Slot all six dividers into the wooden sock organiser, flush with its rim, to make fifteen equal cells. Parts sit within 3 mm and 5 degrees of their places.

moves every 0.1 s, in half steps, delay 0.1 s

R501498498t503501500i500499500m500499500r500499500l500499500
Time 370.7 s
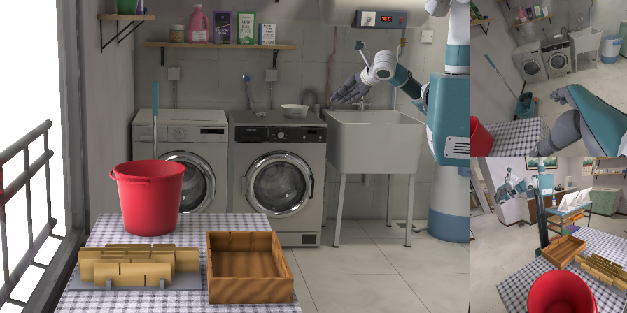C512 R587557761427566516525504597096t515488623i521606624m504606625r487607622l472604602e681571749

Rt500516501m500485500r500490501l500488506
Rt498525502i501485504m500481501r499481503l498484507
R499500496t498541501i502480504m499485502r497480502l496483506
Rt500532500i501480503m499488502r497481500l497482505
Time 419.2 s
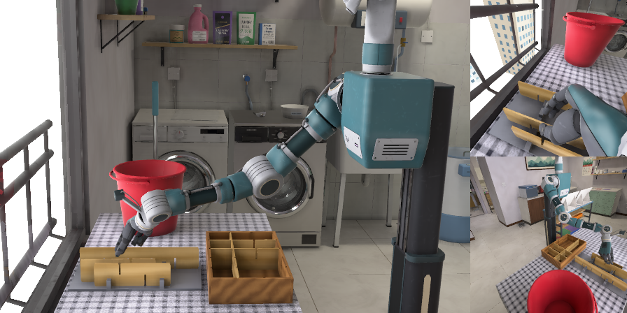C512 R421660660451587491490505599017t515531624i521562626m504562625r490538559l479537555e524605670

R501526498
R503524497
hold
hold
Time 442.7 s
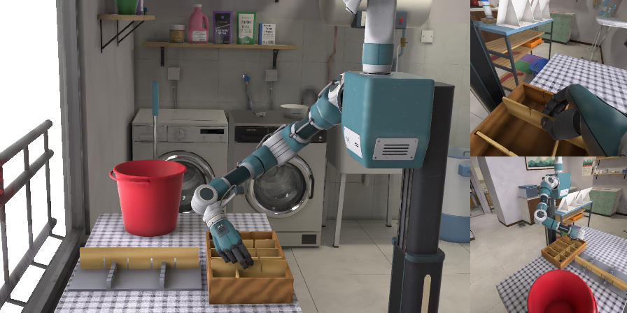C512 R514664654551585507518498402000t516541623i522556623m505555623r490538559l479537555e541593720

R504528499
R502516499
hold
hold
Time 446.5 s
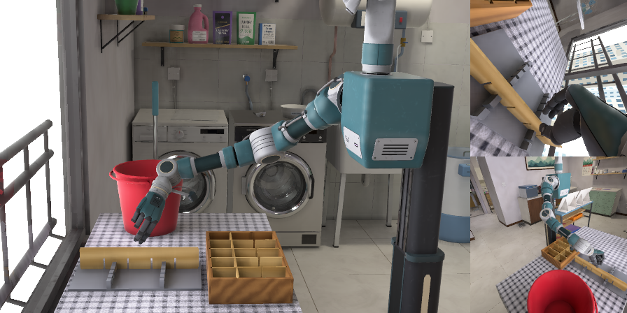C512 R432658684450587496508500400016t515531624i521562625m504562625r490538559l479537555e529590712

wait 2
R503498495
hold
R503498497
hold
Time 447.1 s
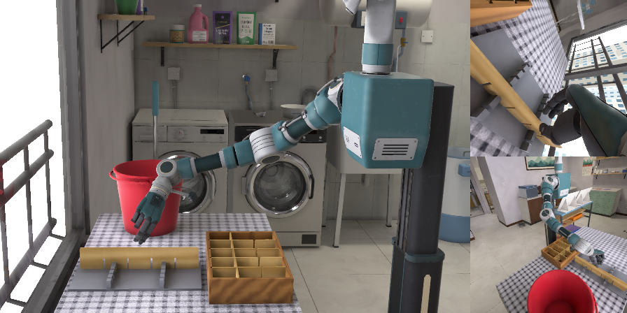C512 R432658683450587496508500400016t515531624i521562625m504562625r490538559l479537555e529590711

hold
R503512497
R503524495
R502532493500498500500
R503530497
R503528497
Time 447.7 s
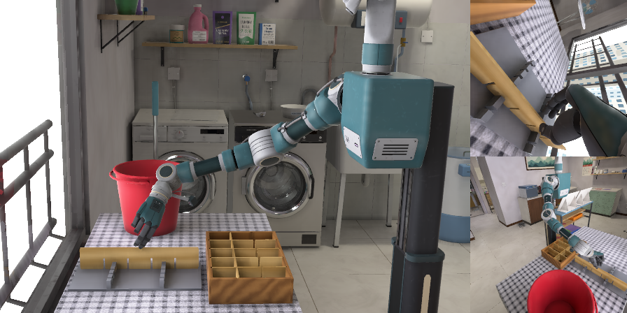C512 R432662683450587495509500400016t515531624i521562625m504562625r490538559l479537555e528592708

R504522499
R503512497
hold
hold
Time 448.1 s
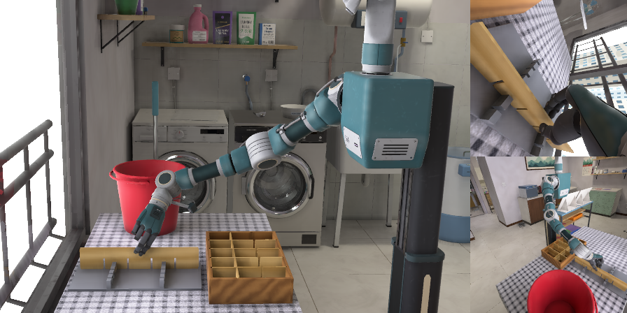C512 R432668683450587495509500400016t515531624i521562625m504562625r490538559l479537555e526593704

R504496499
Rt500507500i500496500m499496500
Rt502515496i500492497m500492496
Rt502516496i500492497m500492496
Rt503516495i500492497m501492496
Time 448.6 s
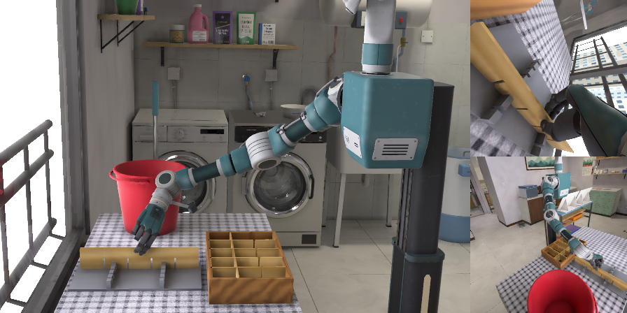C512 R432667683450587495509500400001t516540623i521556624m504557623r490538559l479537555e526593705

Rt503516494i499492497m501492496
Rt503517493
Rt502517492
hold
hold
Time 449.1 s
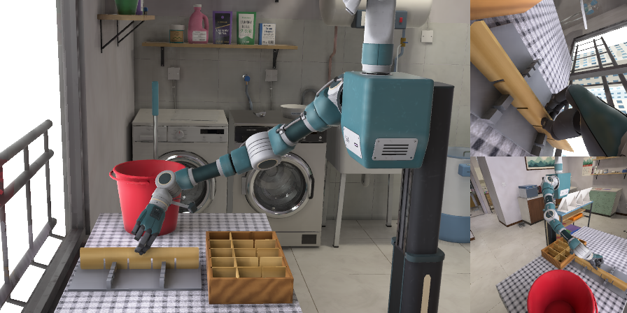C512 R432668683450587495509500400000t516542623i521556624m505556623r490538559l479537555e526593705

hold
R501474498506492498500
R501448498511486495500
R499414498509486495500e492458536
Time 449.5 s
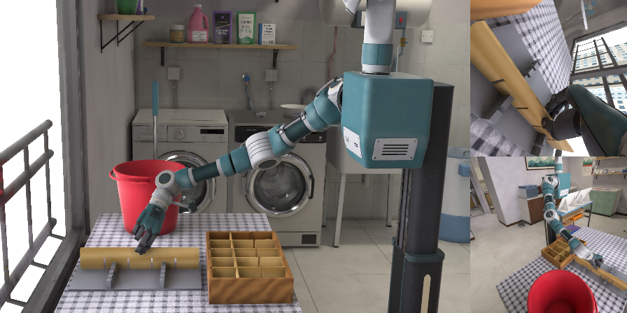C512 R432666683451587495511501401000t516542623i521556624m505556623r490538559l479537555e526592705

R506396498507492496500
R518390499504504499500
R537402497500516500500
R559440495499528498500
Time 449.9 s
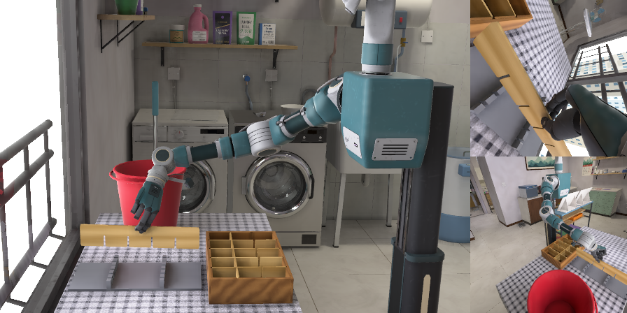C512 R433647683453588498517506402000t517542622i521557624m505555622r490538559l479537555e528584716

R573472492498536501500
R583494490498540501500
R583496492498540501500
R583498490498540499500
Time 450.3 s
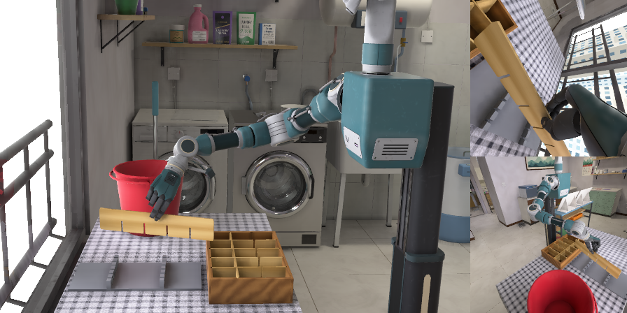C512 R447639683454588509493506400000t517542622i521557624m505555622r490538559l479537555e543579731

R583500490498540499500
R583500490498540501500
R583500490500538500500
R583498490499540498500
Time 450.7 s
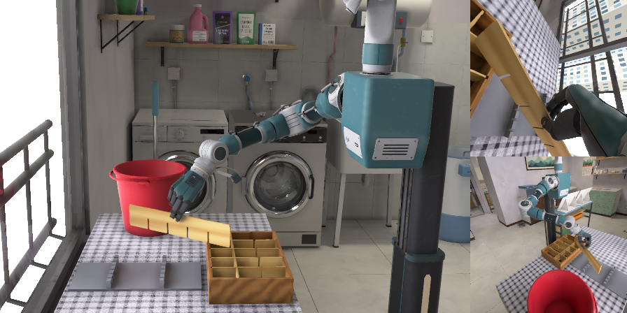C512 R463640682459589521465506406000t517542622i521557624m505555622r490538559l479537555e555573740

R581500490498540499500
R581500490498540501500
R579500493500540500500
R579498493500542500500
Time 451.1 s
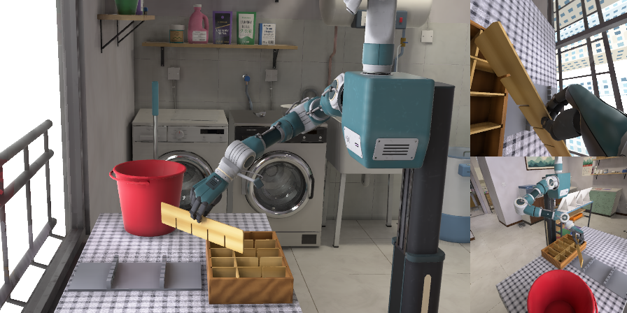C512 R480640681466589530441505419000t517542622i521557624m505555622r490538559l479537555e564571744

R579500493500542500500
R579500493500540500500e525510499
R579500493502540499500e522516497
R579500493502542499500e521524494
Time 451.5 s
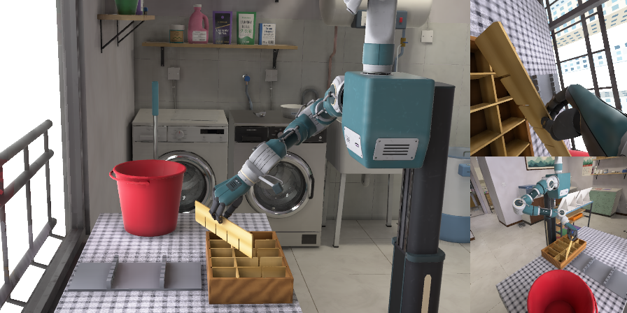C512 R497640681476589538420505440000t517542622i521557624m505555622r490538559l479537555e570572745

R579500493500542500500e526532490
R580500495500540500500
R576502496502538499500
R559514495502530499500
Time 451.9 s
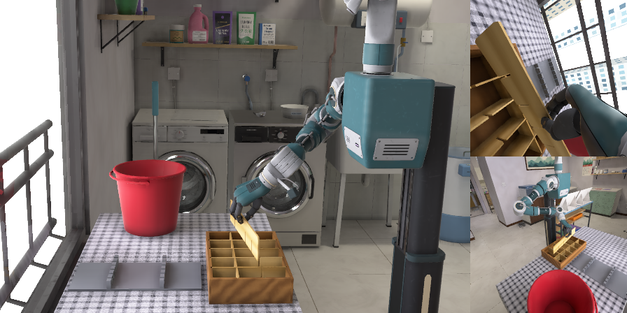C512 R513640681488589543406504465000t517542622i521557624m505555622r490538559l479537555e576578743

R538526495502518499500
R518522497501508498500
hold
hold
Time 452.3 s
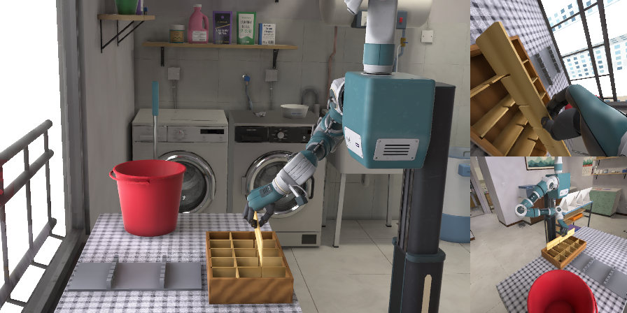C512 R522643680495589545402504480000t517542622i521557624m505555622r490538559l479537555e581585740

R501500498
R502502499
R504514501501496504500
R506526505500494506500
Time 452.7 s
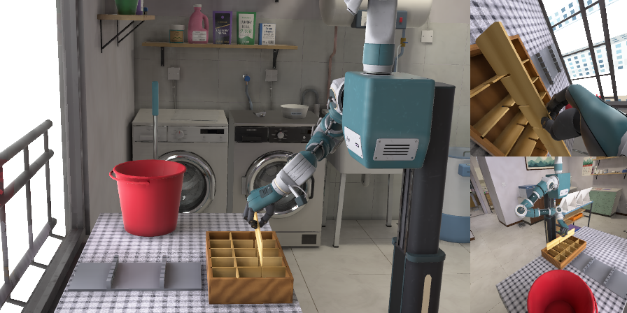C512 R522643680495589545402505480000t517542622i521557624m505555622r490538559l479537555e581585739

R507530504500494506500
R505526503
R502516499501498502500
R501506498500498500500
